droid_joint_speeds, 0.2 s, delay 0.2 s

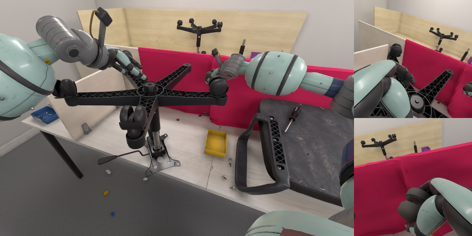R joints 92 69 -92 95 -137 58 -56, 679 -461 335, 62 28 -73, 39 -92 -1, 27, tips 15 30 122, 23 80 126, 6 64 123, -10 44 57. L joints 86 18 -65 96 -123 65 -86, 595 -117 462, 1 -73 -69, -100 -1 0, 69, tips 16 -6 124, 24 -87 126, 7 -93 125, -10 -40 63. Torso joints 467. Camera 128 -36 644, 71 -32 -63, -41 -91 1

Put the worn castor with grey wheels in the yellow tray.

[-0.36, 0.05, -0.10, -0.03, -0.31, 0.05, 0.45, 0.88, 0.000, 0.000, 0.000, 0.000, 0.000, 0.000, 0.000, 0.000, 0.000, 0.000, 0.000, 0.000, -0.01, 0.18, 0.06, 0.29, 0.05, 0.09, 0.09, 0.23, 0.000, 0.000, 0.000, 0.000, 0.000, 0.000, 0.002, 0.008, 0.000, 0.002, 0.001, 0.008, 0.024]
